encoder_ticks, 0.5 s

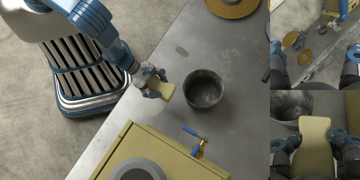R joints 48 54 -6 120 -5 -60 80, 373 -514 135, 60 -51 -62, -65 -76 0, 41, tips 0 -32 116, 15 29 117, -16 32 118. L joints 1 -12 -6 135 57 57 -48, 335 81 585, 29 -87 -39, -92 -14 -37, 115, tips 0 72 116, 15 -71 117, -15 -71 117. Torso joints 412. Camera 341 -1036 1465, -4 37 -93, 97 -20 -12
2597,2664,1977,3409,1990,1363,2956,41,0,-32,116,15,29,117,-16,32,118,2057,1909,1985,3580,2694,2693,1500,115,0,72,116,15,-71,117,-15,-71,117,412

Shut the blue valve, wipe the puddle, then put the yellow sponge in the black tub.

2499,2626,1994,3278,2073,1566,2906,26,0,-28,115,15,26,117,-15,27,116,2057,1907,1986,3580,2692,2694,1503,115,0,72,116,15,-71,117,-15,-71,117,411
